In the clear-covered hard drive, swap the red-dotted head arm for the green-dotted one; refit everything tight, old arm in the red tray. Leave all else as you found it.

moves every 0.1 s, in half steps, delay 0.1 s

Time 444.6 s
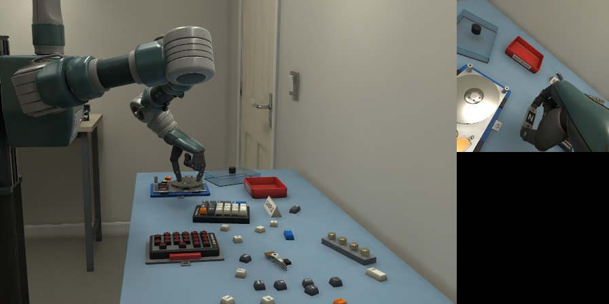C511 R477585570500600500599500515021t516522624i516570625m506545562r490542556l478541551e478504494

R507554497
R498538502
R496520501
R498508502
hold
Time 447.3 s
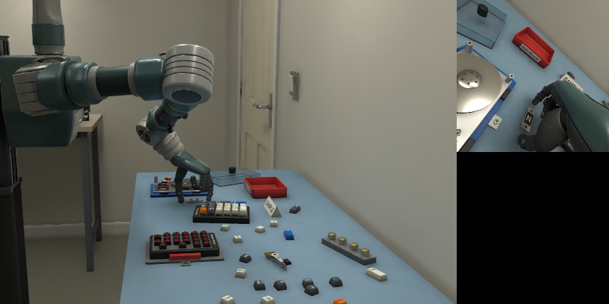C511 R478595569500600500598500519038t515512624i515586625m506543572r490540563l479540556e479510494

R500470502t502531493i503467494m500500497r500501498l500500499
R498450502500502500500t503537488i504462488r500500497l501501497
R497442503500512500500t500487502i499511501m500500502r500500502l500500502
R494448509498528500500m500499503r500500502l501499503
R485464523498550500500m500500502r500500502
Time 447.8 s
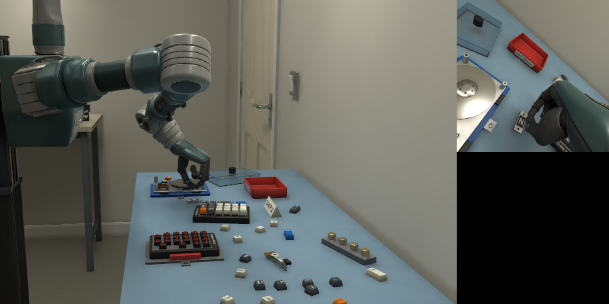C511 R478586569500600500599500516000t517541619i517555620m507543571r490540563l479540556e478504493

R477480540500568500500m500500501r500500501l500500501
R468492553500578500500r500500501e520522627
R463498558498582500500e505504642
R462500562498584500500e489480641
R462500562500584498500
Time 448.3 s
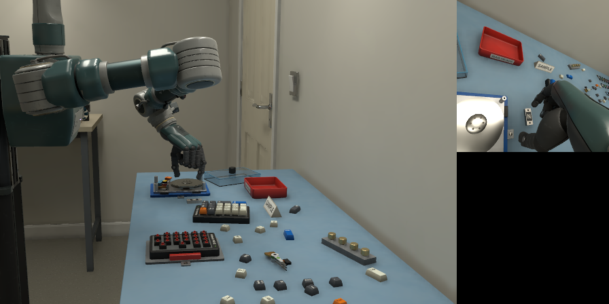C511 R472581580500600500589500455032t515514625i515579625m507543574r490540566l478539559e482505521

R462500562500584498500e492558588
R463502560500584500500e491576574
R463502560500584500500e484558568
R461500557502582498500
R465504552502576498500
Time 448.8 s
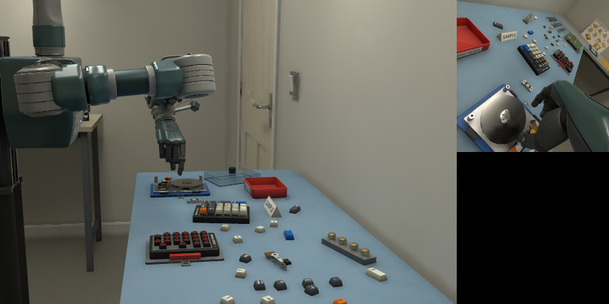C511 R462581596500600499531499405032t515514625i515579625m507543574r490540566l478539559e478515547

R473508541500566500500
R482516527500546500500
R491520514502524500500
R495514505502510498500
hold
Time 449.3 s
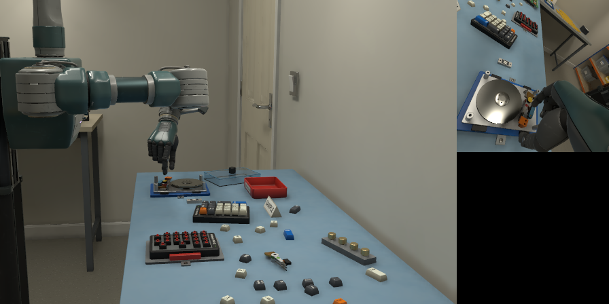C511 R456584606500600499481499402032t515514625i515579625m507543574r490540566l478539559e475522555

hold
hold
R498504498t500505500i500497500
R498510498t500510500i500491500
R496514499t500513500i500488500
